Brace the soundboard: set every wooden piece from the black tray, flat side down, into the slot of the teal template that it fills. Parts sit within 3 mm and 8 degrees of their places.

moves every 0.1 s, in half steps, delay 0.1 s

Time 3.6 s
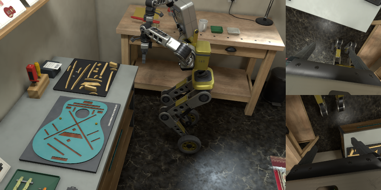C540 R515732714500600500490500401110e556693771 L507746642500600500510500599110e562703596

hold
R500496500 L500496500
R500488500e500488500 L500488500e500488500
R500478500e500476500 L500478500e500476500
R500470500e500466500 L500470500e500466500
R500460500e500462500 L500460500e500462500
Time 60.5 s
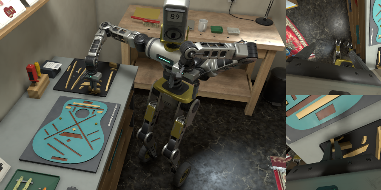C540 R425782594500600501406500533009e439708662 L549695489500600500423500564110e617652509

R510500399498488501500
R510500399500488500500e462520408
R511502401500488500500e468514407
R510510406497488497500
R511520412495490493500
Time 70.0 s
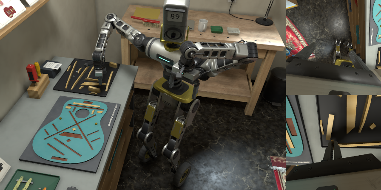C540 R434782608500600501489499599006e447699673 L549695489500600500423500564110e617652509

R530500400498488501500
R532500401500488500500
R528500401500488500500
R516500397500488500500
R503502398500488500500e468552403
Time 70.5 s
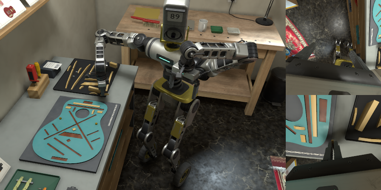C540 R441782580500600500478500597006e434719651 L549695489500600500423500564110e617652509

R496500396500486500500e476540400
R495500394498486501500e485534396
R497500394498488501500
R496500396500488500500
R496500396500488500500
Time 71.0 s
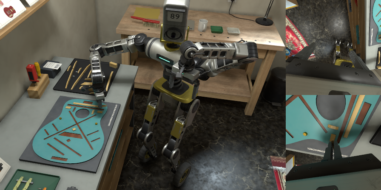C540 R440782551500600501466499594006e431728622 L549695489500600500423500564110e617652509

R495500394498488501500
R495500394498488501500
R496500396498488501500
R496500396498488501500
R495502394498488501500
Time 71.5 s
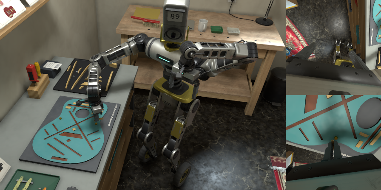C540 R439782522501600501455500589006e437728594 L549695489500600500423500564110e617652509

R494512397494488500500
R495524405491488499500
R495538422489490498500
R496544441489492498500
R497530469
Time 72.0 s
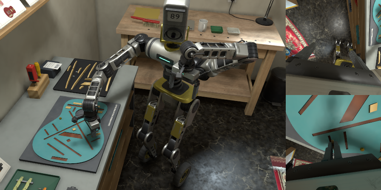C540 R438789499503600495446506584006e451727572 L549695489500600500423500564110e617652509

R498512490
R497502499
hold
hold
R498504501
R498508501
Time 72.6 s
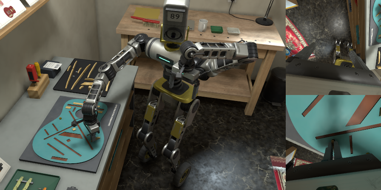C540 R438790497503600494446507584006e453727571 L549695489500600500423500564110e617652509

R500508504
R502504506
R500504506
R500502504502500499500
R501504502507500502500
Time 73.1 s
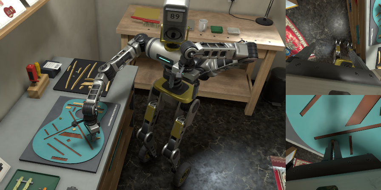C540 R438791498503600493446507584006e452728572 L549695489500600500423500564110e617652509

R499506498513498506500
R499506498510498505500
R500502500505500502500
hold
hold
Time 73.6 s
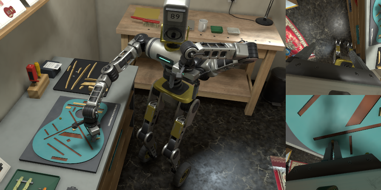C540 R438792498500600500446500584006e457726566 L549695489500600500423500564110e617652509

R500502500500500500510
R500502500500500500507
hold
hold
hold
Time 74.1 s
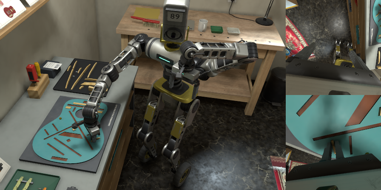C540 R438792498500600501446500584013e457726566 L549695489500600500423500564110e617652509

hold
R500486500
R497472503498502501500
R479464519498512501500
R461466539500520500504
R445472558500528500500
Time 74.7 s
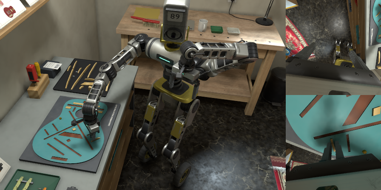C540 R435786501500600500451500587013e450725573 L549695489500600500423500564110e617652509

R436482572500532500500
R432492578500532500500
R433498580502530499500
R436500583501532497500
R437500585499532498500
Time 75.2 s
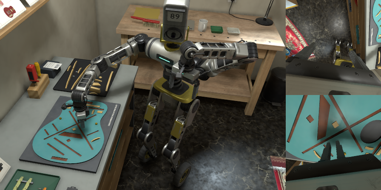C540 R417783521500600500478500598017e436726593 L549695489500600500423500564110e617652509

R437500587500532500500
R440500588500532500500
R443500589500532500500
R446502592502530499500
R448500593502530499500
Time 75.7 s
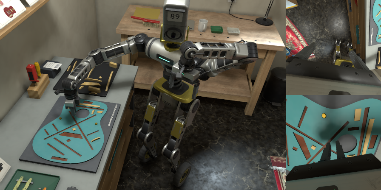C540 R401783546500600500510500600017e430725614 L549695489500600500423500564110e617652509

R450500592500532500500
R454500595500532500500
R456500597500532500500
R459500598500532500500
R461500599500532500500
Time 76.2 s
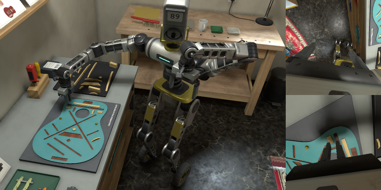C540 R388783572500600500539500592017e430723633 L549695489500600500423500564110e617652509

R462500601502532499500
R467500601502532499500
R468500600500532500500
R473500601500530500500
R476500604500530500500
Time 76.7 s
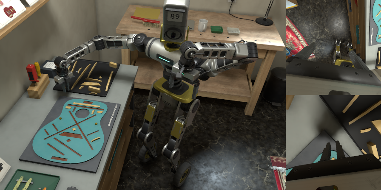C540 R378783600500600500565500576017e433718649 L549695489500600500423500564110e617652509

R477500606500532500500
R481500604500532500500
R483500605500532500500
R486500606500532500500
R490500605502532499500
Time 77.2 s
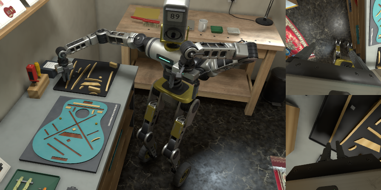C540 R373783630500600500585500552017e437712660 L549695489500600500423500564110e617652509

R492500606502532499500
R494500605500532500500
R499500606501530502500
R500500605501530502500
R501504603500532500500
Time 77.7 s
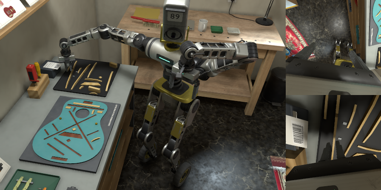C540 R371783659500600500597500524017e441708666 L549695489500600500423500564110e617652509

R503512595500530500500
R505518578502526499500
R505520556502522499500
R503514529500514500500
hold
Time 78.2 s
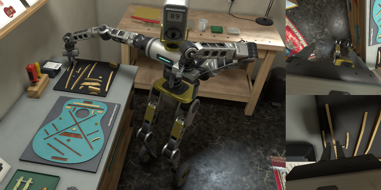C540 R372787680500600500600500499017e440712664 L549695489500600500423500564110e617652509

hold
hold
R499506477
R499510453
R500512444
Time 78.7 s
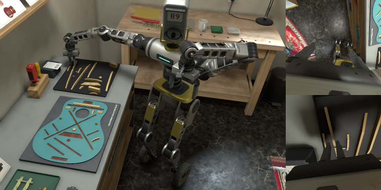C540 R372788677500600500600500499017e440711664 L549695489500600500423500564110e617652509

R499512442
R499514442
R499514447
R500516468
R500520489
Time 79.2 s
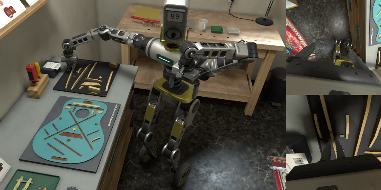C540 R372792662500600500600500499017e440712664 L549695489500600500423500564110e617652509

R502518499
R500510500
hold
hold
R500500500500500500483
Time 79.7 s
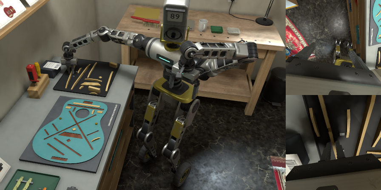C540 R372795662500600500600500499017e439713663 L549695489500600500423500564110e617652509

hold
hold
hold
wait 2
R500478500
R500458496500498500500
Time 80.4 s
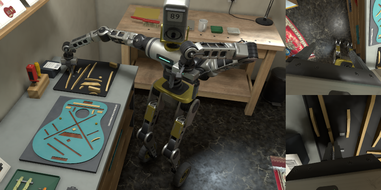C540 R372794662500600500600500499007e440712663 L549695489500600500423500564110e617652509

R508448476500496500500
R517450450500492500500
R523460427500490500500
R527474410499490498500
R529488403499490498500
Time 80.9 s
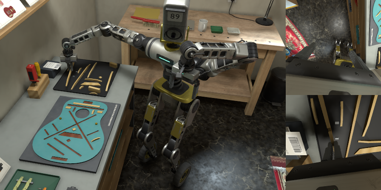C540 R376782649499600500600501505007e442705668 L549695489500600500423500564110e617652509

R530496402500488500500
R530500400500488500500
R530502400499488498500
R530500400499490498500
R530500400500490500500
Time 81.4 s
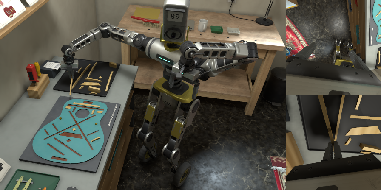C540 R384781622500600501599500516007e439710663 L549695489500600500423500564110e617652509

R530500402498488501500
R530500402498488501500e479526459
R530500400500488500500e478526450
R530500400500488500500
R532502401499490498500
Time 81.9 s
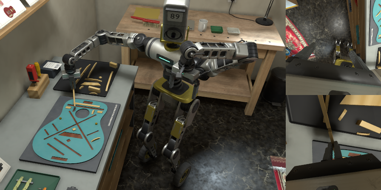C540 R392781594500600500596500527007e434718651 L549695489500600500423500564110e617652509

R530500400500490500500
R530500400500488500500
R530500402500488500500
R530500402498488501500
R530500400498488501500
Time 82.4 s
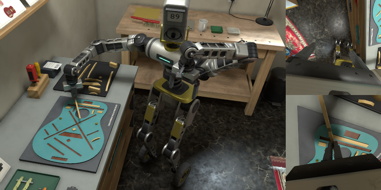C540 R401781567500600500593500537007e430725630 L549695489500600500423500564110e617652509

R530500400500490500500
R530500400500490500500
R530500400500488500500
R530502402500488500500
R530508407501490497500
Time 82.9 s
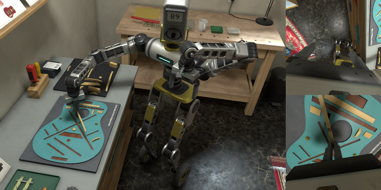C540 R409781539501600500588499547007e433728604 L549695489500600500423500564110e617652509

R528516414502490495500
R524524428502490493500
R518532448502492493500
R511530472
R503524492500498500500
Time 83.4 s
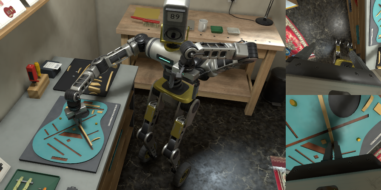C540 R416787519506600503584493554007e442727583 L549695489500600500423500564110e617652509

R498514501
hold
hold
hold
R501504502
R501508502
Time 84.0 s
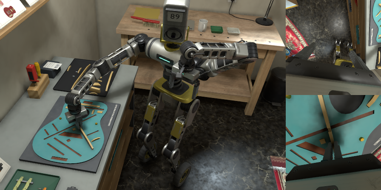C540 R416789519506600503584493554007e442728583 L549695489500600500423500564110e617652509

R498508501
R496504501
R494502502
R492502501
hold
